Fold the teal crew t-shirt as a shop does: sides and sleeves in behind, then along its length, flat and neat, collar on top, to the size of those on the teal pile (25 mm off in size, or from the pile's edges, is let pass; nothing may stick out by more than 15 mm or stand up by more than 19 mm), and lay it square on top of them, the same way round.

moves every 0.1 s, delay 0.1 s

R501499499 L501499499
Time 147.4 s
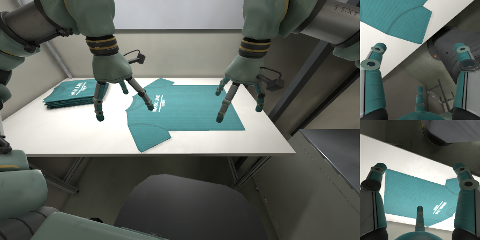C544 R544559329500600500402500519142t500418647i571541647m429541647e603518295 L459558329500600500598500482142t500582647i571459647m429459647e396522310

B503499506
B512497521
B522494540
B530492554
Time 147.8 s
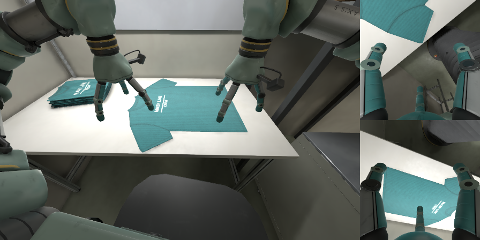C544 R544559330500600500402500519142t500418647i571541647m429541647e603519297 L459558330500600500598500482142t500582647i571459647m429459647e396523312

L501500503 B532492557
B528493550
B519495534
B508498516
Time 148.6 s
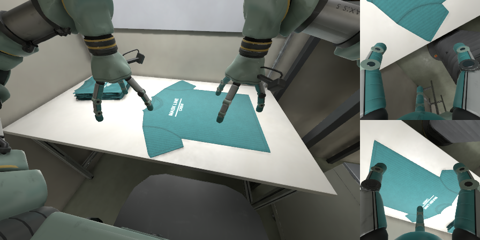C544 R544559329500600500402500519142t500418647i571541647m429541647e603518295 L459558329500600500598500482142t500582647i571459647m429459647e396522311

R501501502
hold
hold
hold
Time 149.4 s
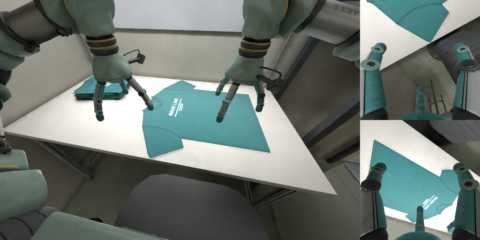C544 R544559329500600500402500519142t500418647i571541647m429541647e603518295 L459558329500600500598500482142t500582647i571459647m429459647e396522310

R502499499500499500500t500504501i495497502m505497502 L500499500t500496501i495503502m505503502
R504500499500498500500t500501500i499500500m501500500 L500500501500499500500t500499500i499500500m501500500
R509502501500496500500t500503501i496498501m504498501 L499501505500498500500t500497501i496502501m504502501
R513504503500494500500t500514503i482490504m518490504 L499504509500497500500t500486503i482511504m518511504
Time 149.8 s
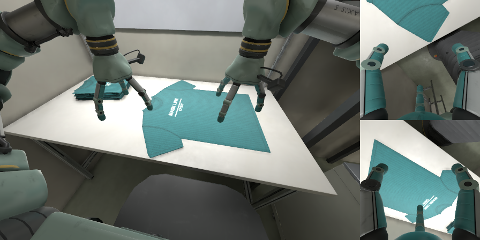C544 R546560329500600499401500516139t500422647i567539648m433539648e604518295 L459559330500600500599499483139t500578647i567461648m433461648e396523310

R519506506500491500500t500504499i498499499m502499499 L498506514500496500500t500496499i498502499m502502499
R524508508500489500500i500500498m500500498 L498508518500494500500t500499498i500500498m500500498
R530510509500486500500t500497498i504502497m496502497 L497510523501492500500t500502498i504497497m496497497
R535512511501483500500t500501499i500500498m500500498 L497513526501491500500t500498499i499500498m501500498
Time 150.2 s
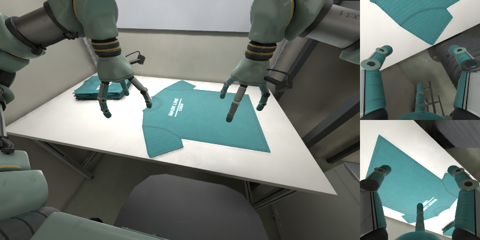C544 R554563332500600499400500503130t500426647i562536647m438536647e608520292 L458562337501600500599499490129t500573647i562464647m438464647e396524311

R538514512501480500500t500505500i498498499m502498499 L496515529501490500500t500495500i497502499m503502499
R540516513501479500500t500506500i497498500m503498500 L496516531500490500500t500495501i495503501m505503501
R540517513500478500500t500505500i496498500m504498500 L496517531500489501500t500485501i483510502m517510502
R539517512500478500500i496498500m504498500 L496518531500489501500t500497500i496502500m504502500
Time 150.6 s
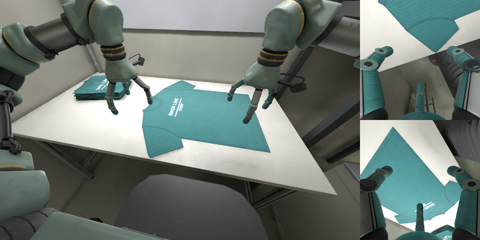C544 R565568337500600500402500482121t500432647i560534647m440534647e614522288 L456567346501600499600499500114t500566647i556468648m444468648e397527313

R538517512500477500500t500502500i496498500m504498500 L496518529501489500500t500500499i498501499m502501499
R536517511500477500500t500503500i496498500m504498500 L495518528501489500500t500503499i502499498m498499498
R534517511500477500500i496497500m504498500 L495518527501489500500t500499499
R533517511501478500500t500504500i496497500m504498500 L495518526500489500500t500495500i497502500m503502500
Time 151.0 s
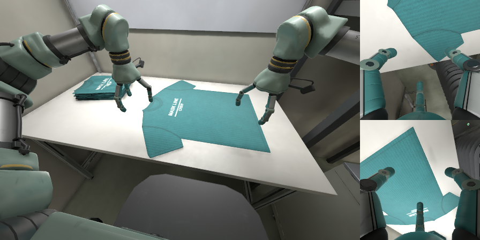C544 R578575341499600499411499454111t500436647i554531647m446532647e619525285 L454574357500600500599500515107t500564646i552470646m448470646e399531316

R532518510501478500500i496497500m504497500 L496518525500489500500t500493500i497502500m503502500
R530518509501478499500t500504500i496498500m504497500 L497518523501488500500t500489500i488507500m512507500
R529519508500477499500t500508500i495498500m504497500 L497519522501488500500t500501500i499501500m501500500
R526518508500477499500t500505500i495498500m504498500 L497519521501488500500t500499500i497502500m503502500
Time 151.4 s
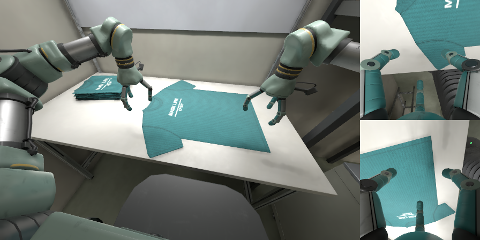C544 R588581345500600499426500432099t500442647i549529647m450528647e622528283 L453581365500600500596500528093t500557647i546474647m454473647e401534319

R525518508500477500500t500508500i496498500m505498500 L497519520500489500500t500499500i499500500m501500500
R524518508501478500500t500502500i496497500m505498500 L497519519501489500500t500495500i497502500m504502500
R523519507501478500500t500507500i496497500m504497500 L497519517501489500500t500495500i496502500m504502500
R521519506501478500500t500502500i496497500m504497500 L497519516501489500500t500496500i496502500m504503500
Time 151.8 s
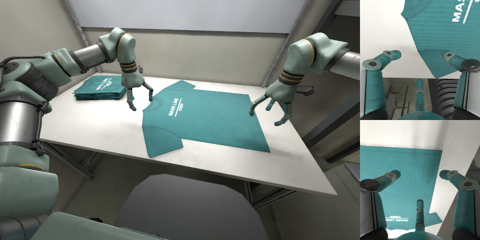C544 R596588348500600500446500416088t500448647i545526647m455526647e623531282 L452588372500600500592500540087t500553647i544475647m457475647e403539321

R519519505500477500500t500507500i495498500m504497500 L498519514500489500500t500496500i496502500m504502500
R517519505500477500500t500504500i495498500m504498500 L498519513500489500500t500495500i496503500m504503500
R516520505500477500500t500505500i496498500m504498500 L498520512500489500500t500495500i496503500m504502500
R514520504500478500500t500505500i496497500m504498500 L498520511501489500500t500495500i496503500m504503500
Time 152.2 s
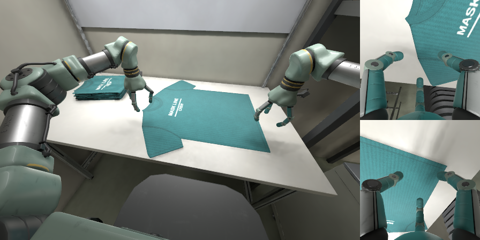C544 R602595350500600500470499405077t500454647i540523647m460523647e624534282 L451594377500600500586500551076t500548647i539478647m461477647e405543323

R513520504500478500500t500505500i496497500m504498500 L498520510501489500500t500495500i496502500m504502500
R512519503501478500500t500505500i496497500m504498500 L498520508500489500500t500495500i495502500m504503500
R510519503501477500500t500505500i496498500m504498500 L499520507500489500500t500495500i495502500m504502500
R509520502501477500500t500505500i496498500m504498500 L499520506500489500500t500495500i496502500m504502500
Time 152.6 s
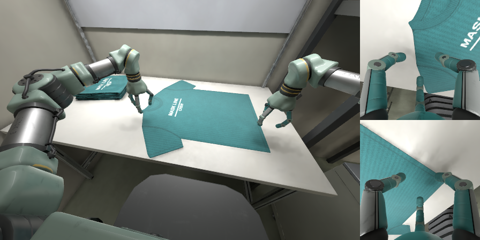C544 R606601351500600500496500400066t500460647i535520647m464521647e625538283 L451602380500600500578500562065t500542647i534480647m465480647e407547324

R507520501500478500500t500505500i496498500m504497500 L500519504501489500500t500495500i496503500m504502500
R506519500500479500500t500504500i496498500m504497500 L499519503501489500500t500495500i497502500
R503517500500482500500t500505499i494497499m506496499 L499517502500490501500t500493499i492505498m508505498
R502515500500484500500t500511497i487492496m513493496 L499515501500492500500t500499500i499500500m501501500
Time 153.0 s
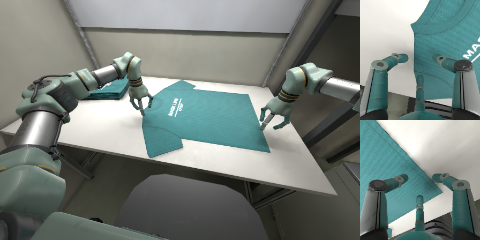C544 R608608352500600499519500402054t500466646i530517646m469517646e625541283 L451608381500600500570500571052t500535646i529484646m471483646e408552325

R501512500501487500500t500499500i499500500m501500500 L500512500500493500500t500499500
R501509499501489500500t500497501 L500510499500495500500
R500506498500492500500 L500507499500496500500
R500503498500494500500
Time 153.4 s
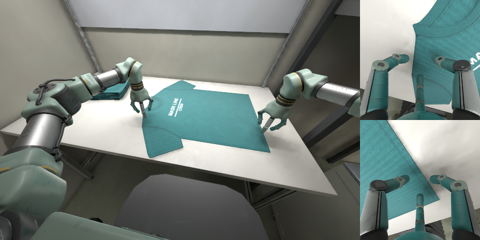C544 R608612352500600500531500405053t500465647i529517646m470517646e625543283 L451612381500600500566500575054t500535646i530482647m469483647e408554325

R499502499 L500501499501498500500t500501500
Ri501500500e497503504 Le504506502
hold
R500498499 L499499499500500500500
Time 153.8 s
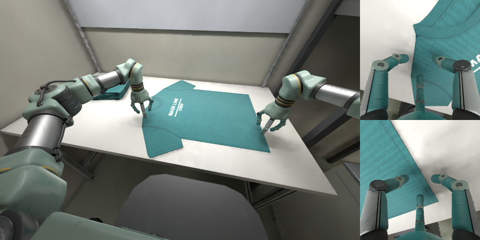C544 R608612352500600500533500406055t500465647i531518646m469518646e625543284 L451612381500600500565500576055t500536646i530482647m469483647e408555325

hold
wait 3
R500498498 L500498498
R499497498 L500497498
hold
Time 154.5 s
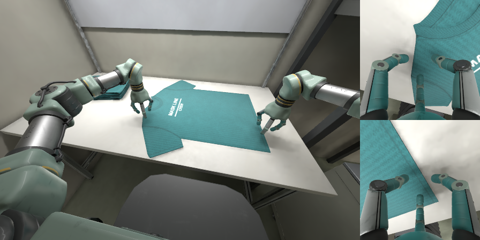C544 R608612352500600500533500406055t500465647i531518646m469518646e625543283 L451612381500600500565500576055t500536646i530482647m469483647e408556325

hold
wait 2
R499501499 L500500498
R499503498 L500503498
R498505498 L499505498
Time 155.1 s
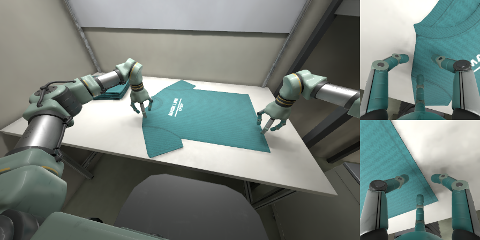C544 R608612352500600500533500406055t500465647i531518646m469518646e625543284 L451612381500600500565500576055t500536646i530482647m469483647e408556325

R498505498 L499506499
R498506499 L499506499
R498506499 L500506499
R498506499 L500506499
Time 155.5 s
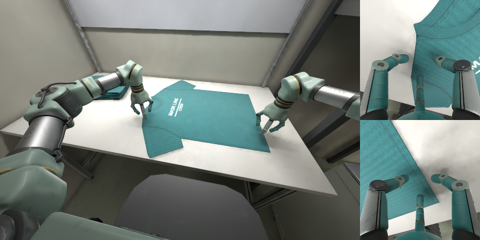C544 R607615352500600500533500406055t500465647i531518646m469518646e625545284 L450615381500600500565500576055t500536646i530482647m469483647e408557325

R498506499 L500506499
R498505499 L500505499
R499504499501500499500 L500504498
R499504499 L500504498
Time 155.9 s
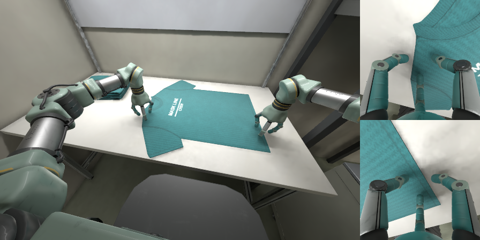C544 R607617352500600500533500406055t500465647i531518646m469518646e625546284 L450617381500600500565500576055t500536646i530482647m469483647e408558325

R500503499 L500503498
R500503499500500500500 L499503499
R500502499 L499502499
R500502499 L500502499
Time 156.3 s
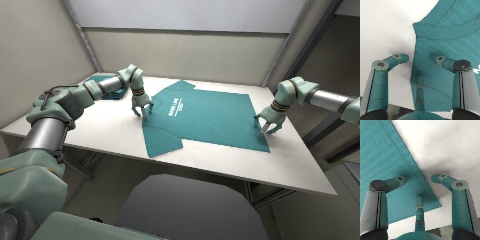C544 R607618352500600500533500406055t500465647i531518646m469518646e625547284 L450618381500600500565500576055t500536646i530482647m469483647e408559325

R500502499 L500502499
hold
R500501499 L500501499
R500502499 L500502499
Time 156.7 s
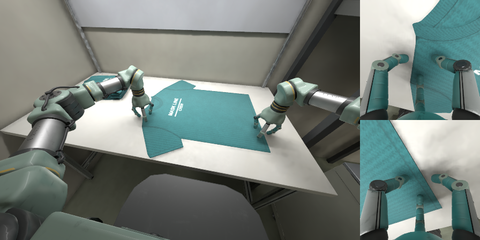C544 R607619352500600500533500406055t500465647i531518646m469518646e625547284 L450619381500600500565500576055t500536646i530482647m469483647e408560325

hold
R500503499 L500503499
R500499499t500499500 L500499499
hold
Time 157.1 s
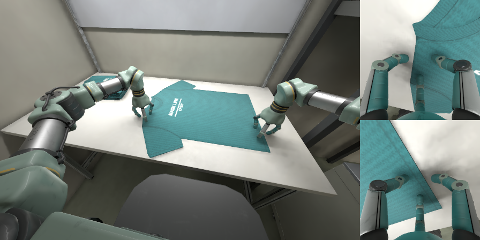C544 R607619352500600500533500406055t500465647i531518646m469518646e625547285 L451619382500600500565500576055t500536646i530482647m469482646e408560325

Rm500500501
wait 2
Lt500499501
hold
R500501499 L500500499m500499501
L500501499
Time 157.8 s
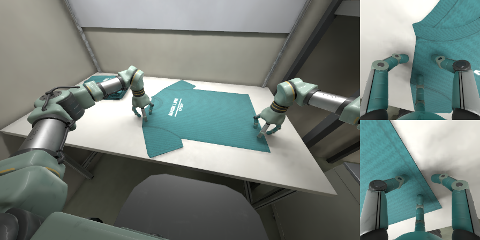C544 R607619352500600500533500406055t500464647i531518646m469518647e625547285 L451619381500600500565500576055t500535647i530482647m470482647e408560325

L500502499
R500502499 Lt500500499
Lm499500500
Rt500502499i497498499m504498499 Lt500498499i499501500m501501500
Rt500509498i489494497m511493497 L499502499t500497499i497502499m504503499
R500502499t500515495i482490493m519489493 Lt500492498i491506497m510506497
Rt500515496i482490493m519489493 L499502499t500488497i485509495m515509495
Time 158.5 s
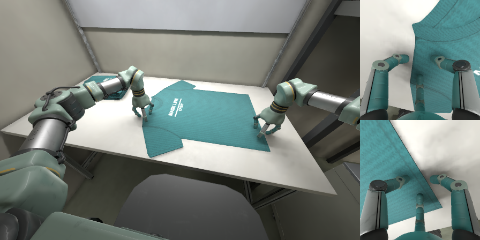C544 R607620352500600500533500406037t500472645i522513644m478512644e625548285 L451619381500600500565500576048t500532646i527484646m473484646e408560325

Rt500509498i491495497m510495497 Lt500488497m514508495
R500500498t500502501i500500502m501500501 L499501498t500494499i494503499m507504499
R500500498t500499502i504502504m496503504 Li500500501m501500501
R500501499i504502504m495503504 Lt500500502i503498503m497498503
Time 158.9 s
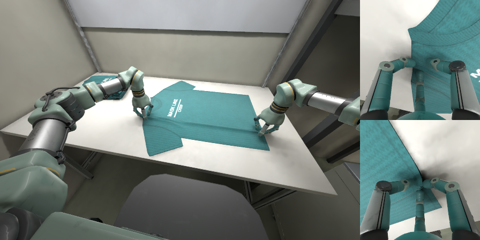C544 R607620352500600501533500406021t500479644i515509643m486508643e625548284 L450620381500600500565500576025t500523644i517490643m484491643e408560325

Rt500498502i504502503m496502503 L500501499t500501502i503498502m497498502
R500502499 L500502499i503498502m497498502
Ri502501501m497502502
R500503499t500498502m497502502 Li502499501m497499501
Rt500497502i502501501m496502502 Lt500502501i502499501
Rt500494502i504502501m493504502 Lt500504501i504498501m495497501
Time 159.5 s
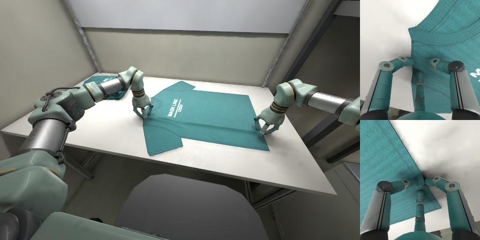C544 R607620353500600501533501406024t500480644i519511646m484509644e625548285 L451620382500600501565499576029t500523645i520489645m481489645e408560325

Rt500490502i507504501m490506502 Lt500507502i507496502m493496502
Rt500489502i508505501m489506502 Lt500508502m492495502
Rt500490502i508504501m489506502 L499502499t500508501i507496501m492496502
R499503499t500491502i506504501m490505503 Lt500508501i507496501m493496502
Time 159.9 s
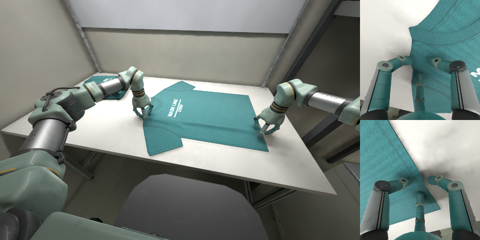C544 R607620353500600501533501406041t500472645i526515646m477513645e625548285 L451620382500600501565499576041t500529646i525486646m476486645e408560325

Rt500492502i505503501m491505503 Li507496501m493496502
R499503498t500492502m491505503 Lt500505502i503498501m493496502
R500503498t500499501i497498499m499501501 Lt500500501i496502499m500500501
R500502498t500507498i489493496m508496497 L500502499t500489497i483509494m514508495
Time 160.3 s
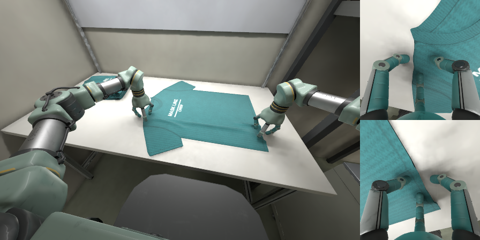C544 R607619353500600501533501406045t500469646i528516647m475513645e625548285 L450619382500600501565499576047t500532646i529484647m474485646e408560325

Rt500514495i480489492m516491493 Lt500479492i472516487m526515488
Rt500516494i480489491m518490492 Lt500477490i473516485m527516485
R500501499t500514495i483490492m516491492 Lt500485494i484510491m517510491
R500500498t500507499i494496498m507496498 L500499498t500496500i496502500m506502499
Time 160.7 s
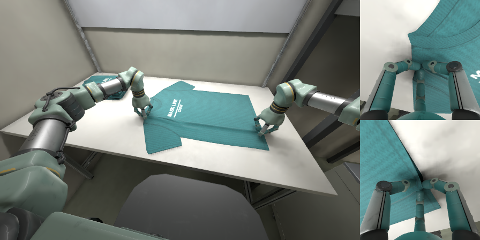C544 R607620352500600500533500406007t500485641i508505638m491504639e625548284 L450620381500600500565500576003t500512639i507498637m492498638e408560324

R500500498t500500502i501501503m500501503 L500500498t500502504i500498504m501498503
R500501498t500498503i504503504m497503504 Lt500503503i502497504m499497503
R500502499t500497503i504503504m497503504 Lt500501503i501498503m500498503
Ri504502503m497502503 L500502499i500499503m500499503
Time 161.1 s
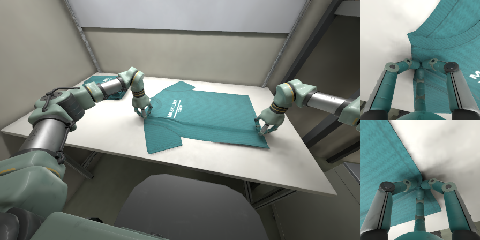C544 R607620352500600501533501406010t500485643i511506642m490506642e625548285 L450620381500600500565500576007t500513642i509495642m491496642e408560325

Rt500497503i503502503m497502503 Lt500501503i501499503m499499503
Rm496502503 Li502499502
Ri502501501 Lt500504503m498498502
Rt500493503i504502501m493504503 Lt500508503i506496502m494496502
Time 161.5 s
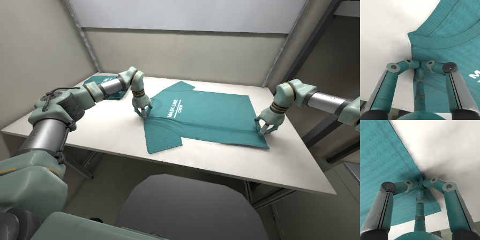C544 R607620353500600501533501406013t500486644i514508645m489506644e625548285 L451620382500600501565499576006t500512644i510495644m491495644e408560325

Rt500490503i507504502m490506503 Lt500512503i511493503m489493503
Rt500489503i508505502m489507503 L500503499t500513503i512493503m487493503
R499503499t500489503m489507503 Lt500513502i512493502m488493502
Rt500490503i506504501m490507503 L500503499t500511502i510494502m489494502
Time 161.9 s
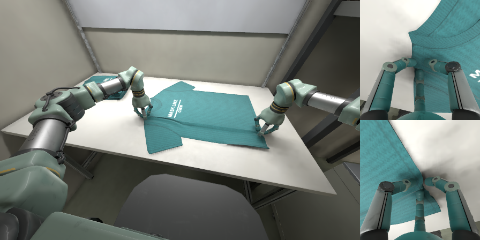C544 R607620353500600501533501406025t500480645i519511646m483509645e625548285 L451620382500600501565499576024t500521645i517490645m483490645e408560325

Rt500490503i506503501m490506503 Lt500510502i509494501m490494502
R500503498t500491503i505503501m491506503 L500502499t500508503i508494502m491495503
Rt500498501i498499499m499501501 Lt500501501i498501500m500500501
R500503498t500507498i488493495m509495497 L500503499t500488496i481511492m515509494
